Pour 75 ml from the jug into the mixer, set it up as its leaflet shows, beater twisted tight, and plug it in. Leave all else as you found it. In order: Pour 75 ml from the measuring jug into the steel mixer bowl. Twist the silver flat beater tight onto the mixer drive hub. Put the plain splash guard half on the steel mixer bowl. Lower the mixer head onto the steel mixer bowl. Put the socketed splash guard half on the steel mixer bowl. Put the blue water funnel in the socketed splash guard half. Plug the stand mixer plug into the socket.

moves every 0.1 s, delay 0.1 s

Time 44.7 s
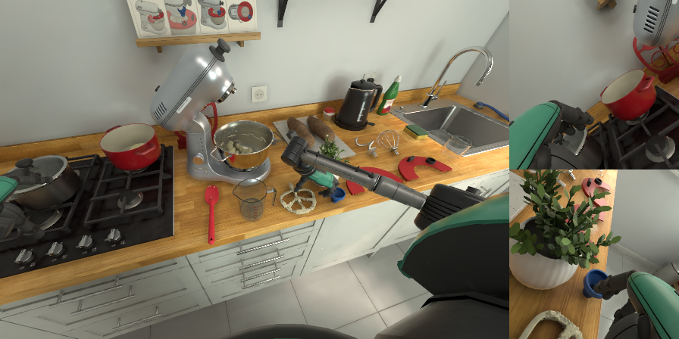C544 R554632361497600508599502510096t515488623i523606624m506607625r489549600l477556603e592576297 L390589312489591541524542413096t515512623i521394624m504394625r487393622l472396602e399582190 E479543

Rl501494467
Rl500501489
Rr500500498l501500498
Rl501500498
hold
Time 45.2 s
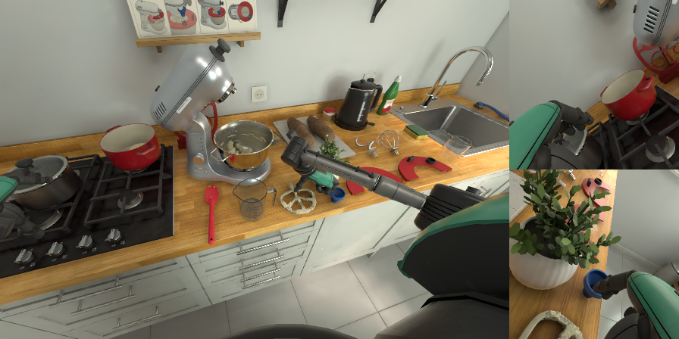C544 R554632361497600508599502510096t515488623i524606624m506607625r490540566l479538563e592576297 L390589312489591541524542413096t515512623i521394624m504394625r487393622l472396602e399582190 E479543

Rl500500498
Rl500500499
hold
hold
hold
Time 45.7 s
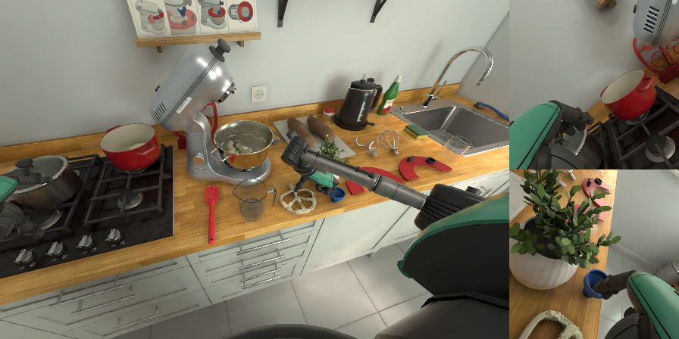C544 R554632361497600508599502510096t515488623i524606624m506607625r490540566l479539560e592576297 L390589312489591541524542413096t515512623i521394624m504394625r487393622l472396602e399582190 E479543

hold
hold
hold
hold
hold
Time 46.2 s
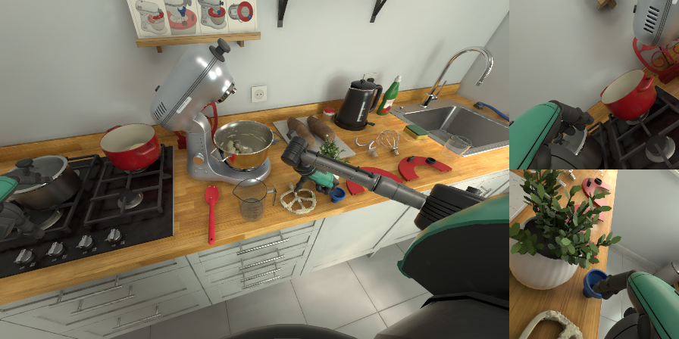C544 R554632361497600508599502510096t515488623i524606624m506607625r490540566l479539560e592576297 L390589312489591541524542413096t515512623i521394624m504394625r487393622l472396602e399582190 E479543

hold
hold
hold
hold
hold
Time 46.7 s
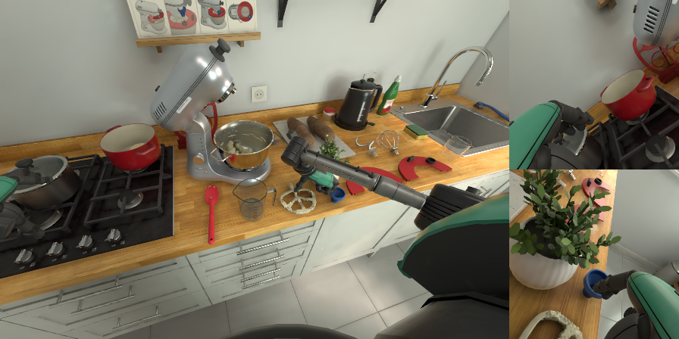C544 R554632361497600508599502510096t515488623i524606624m506607625r490540566l479539560e592576297 L390589312489591541524542413096t515512623i521394624m504394625r487393622l472396602e399582190 E479543

hold
hold
R497506505499500499500t500503501i500496501m500496500e493499506
R495512511497500499500
R492516515495500499500
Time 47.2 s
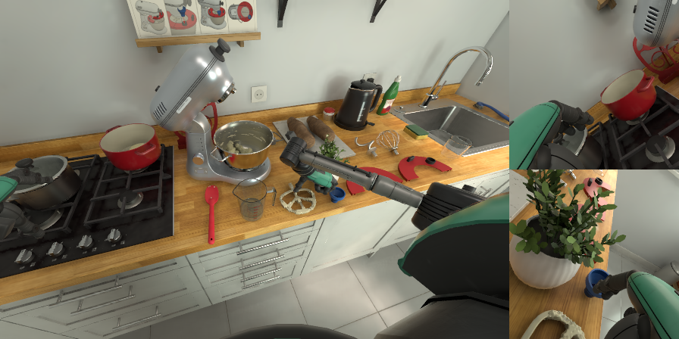C544 R553634362498600507599501510096t515489623i524604625m506605625r490540566l479539560e591576298 L390589312489591541524542413096t515512623i521394624m504394625r487393622l472396602e399582190 E479543

R492518516495500498500
R494518513497501498500
R496517509498500499500
R498515505
R499513503
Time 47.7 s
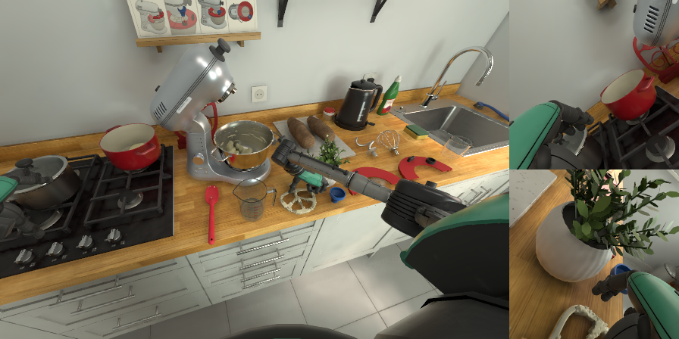C544 R550644369500600500600500510096t515491624i524602625m506603625r490540566l479539560e579579303 L390589312489591540524542413096t515512623i521394624m504394625r487393622l472396602e399582190 E479543

R500508501
hold
hold
hold
R500501500
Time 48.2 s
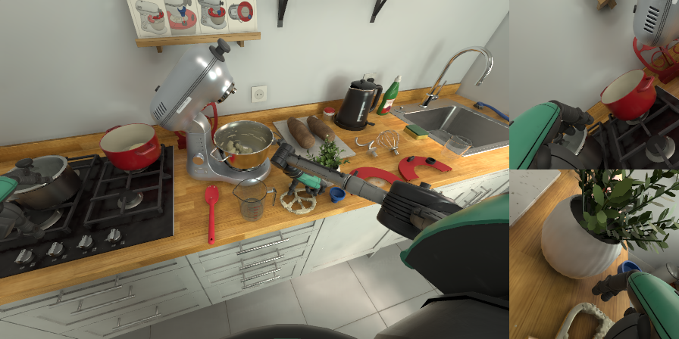C544 R550646369500600500599500510096t515491624i524602625m506603625r490540566l479539560e578579303 L390589312489591541524542413096t515512623i521394624m504394625r487393622l472396602e399582190 E479543

R500503500
R500505500
R500506500
R500506500
R500505500
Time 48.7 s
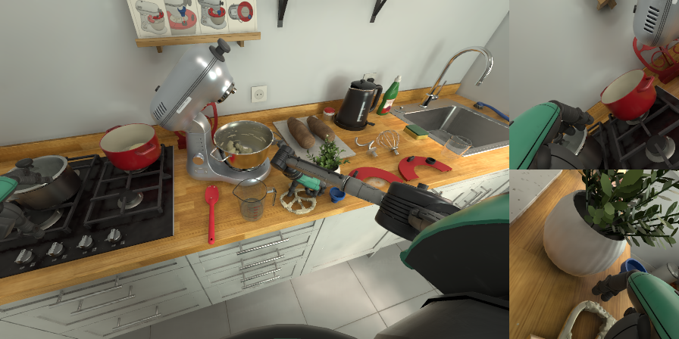C544 R550649369500600500600500510096t515491624i524602625m506603625r490540566l479539560e577580302 L390589312489591540524542413096t515512623i521394624m504394625r487393622l472396602e399582190 E479543

R500505500
R500506500
R500507500
R500500500
Rm500499501
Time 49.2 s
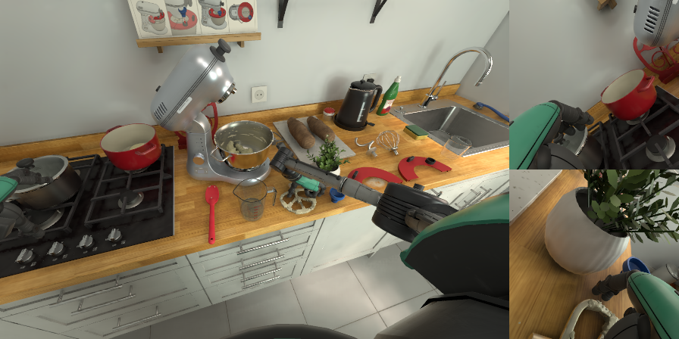C544 R550649370502600501599498510096t515491624i524602625m506604625r490540566l479539560e576580303 L390589312489591541524542413096t515512623i521394624m504394625r487393622l472396602e399582191 E479543

hold
hold
hold
hold
Rt500507500i500494500m500495500
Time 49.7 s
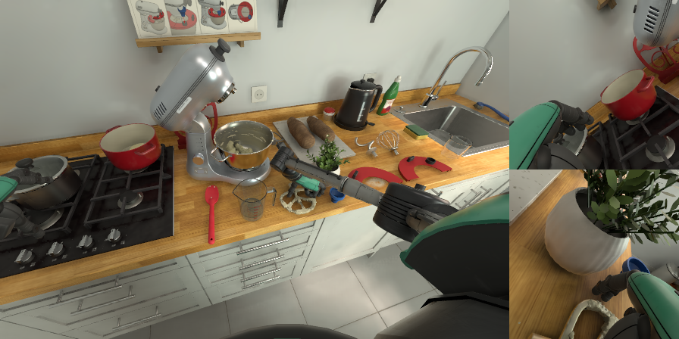C544 R550649369501600500600499510096t515491624i524602625m506603625r490540566l479539560e576580303 L390589312489591541524542413096t515512623i521394624m504394625r487393622l472396602e399582190 E479543

hold
Rt500506500i500495500
Rt500506500i500495500m500494500
Rt500507500i500494500
Rt500507500i500494500m500494500
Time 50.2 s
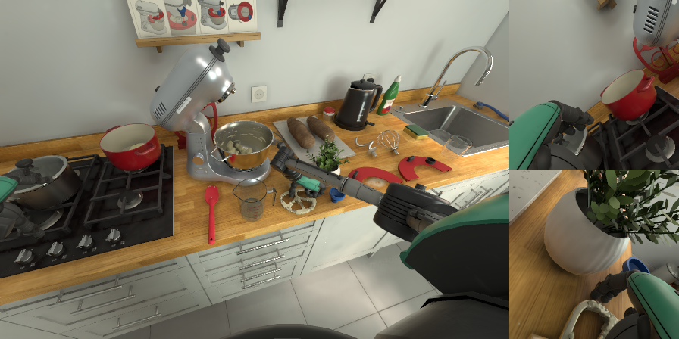C544 R550649369501600500599499510082t515500624i524593625m506598625r490540566l479539560e576580303 L390589312489591541524542413096t515512623i521394624m504394625r487393622l472396602e399582190 E479543

Rt500507500i500494500m500494500
Rt500507500i500499500m500494500
Rt500503501m500494501
Rt500502501m500494501
hold
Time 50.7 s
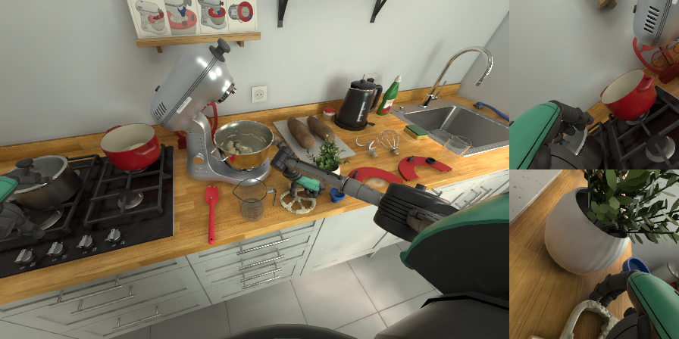C544 R550649369500600500600500510072t515504624i524590625m506592625r490540566l479539560e576580303 L390589312489591541524542413096t515512623i521394624m504394625r487393622l472396602e399582190 E479543

Rt500501500m500495500
Rt500508500i500495500m500497500l500501499
Rt501517500i499491501m500493500r500500497l501500497
Rt501524498i499488500m500489499l501500497
Rr500500497l501500497
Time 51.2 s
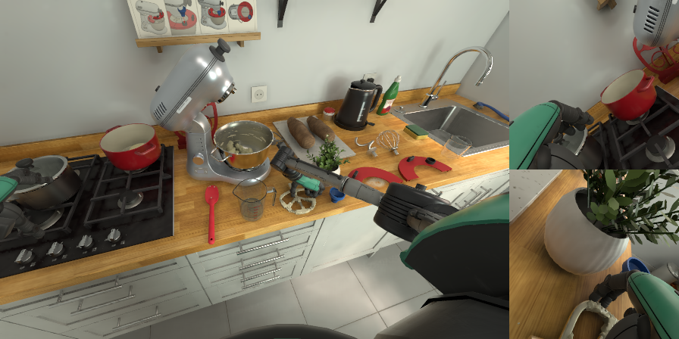C544 R550649369500600500600499510070t515506625i524589625m506591625r490540564l479539558e576580303 L390589312489591541524542413096t515512623i521394624m504394625r487393622l472396602e399582190 E479543

R500501500i499488500m500488499r500500497l501500497
Rt502522498
Rr500500497l500500498
Rm500489499r500500497l500500498
hold
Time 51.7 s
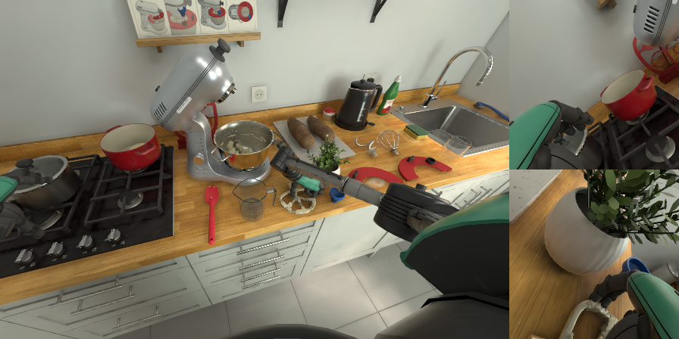C544 R550649369500600500599499510068t515506624i524589625m506590625r490540560l479539554e577580303 L390589312489591541524542413096t515512623i521394624m504394625r487393622l472396602e399582190 E479543

R500498500r500501498l500501498
R500492499
R501484497
R502476494r500501499l500501499
R505467487502499500500
